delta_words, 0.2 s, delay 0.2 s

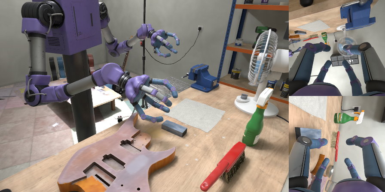R 93 365 638, 85 34 -41, -8 -68 -72, 89, tips 0 -54 179, 54 0 179, 0 54 179, -54 0 179. L 184 269 1203, 62 31 -72, 50 54 68, 64, tips 0 42 179, 42 0 179, 0 -42 179, -42 0 179. Camera 504, 1 45 89, 100 -2 0

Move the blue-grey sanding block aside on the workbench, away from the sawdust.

R right 25 down 23 away 18 tipaway 9 cw 8 tipleft 11 open 1t500500500i500500500m500500500r500500500 L right 13 down 8 near 48 tipnear 3 ccw 1 tipleft 23 close 1t500500500i500500501m500500500r500500500
